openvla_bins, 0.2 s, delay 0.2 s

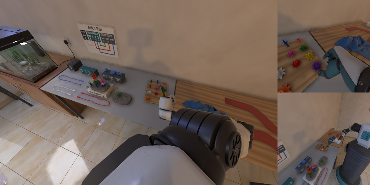R 225 62 771, -16 21 97, 94 -26 21, 27, tips 15 18 124, 15 76 126, 6 44 75, -10 40 66, -21 39 59. Base. Head -40 51. Camera 705, 0 -63 -78

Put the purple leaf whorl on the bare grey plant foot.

127 129 133 128 128 128 64 128 132 128 128 124 128 128 128 128 128 128 128 128 128 128 128 128 128 128 128
